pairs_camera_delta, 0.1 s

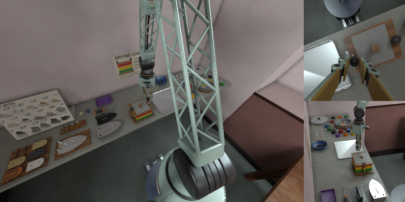R -35 -27 906, 0 65 76, -100 -3 2, 29. Base. Head -28 49. Camera 839, 0 -66 -75

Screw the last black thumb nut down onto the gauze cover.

position x=+5 y=+15 z=+4 rotation rx=-0.6 ry=-1.9 rz=-2.2 grip=-9 | base forward=+0 left=+0 turn_left=+0.0 | head pan=+0.1 tilt=-0.1
